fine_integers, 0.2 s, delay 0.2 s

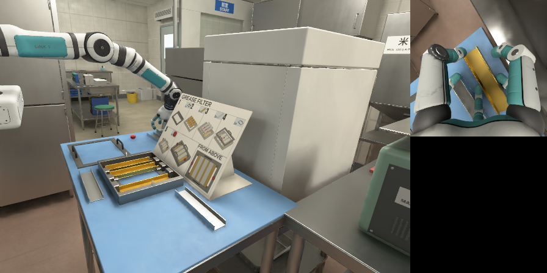R 762 282 34, -1 47 -88, 2 -88 -47, 82, tips 0 -49 147, 47 -15 147, 29 40 147, -29 40 147, -46 -15 147. Base. Camera 221 -859 408, 56 77 -32, 82 -58 4
76209,28213,3371,-26570,-316,8,8206,0,-4871,14694,4713,-1513,14667,2866,3984,14677,-2913,3978,14659,-4642,-1509,14680,0,0,0

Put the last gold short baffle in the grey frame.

76223,27870,3308,-26563,-313,5,6940,0,-4241,14596,4041,-1275,14571,2451,3379,14583,-2515,3387,14566,-3924,-1287,14583,-16,-16,2
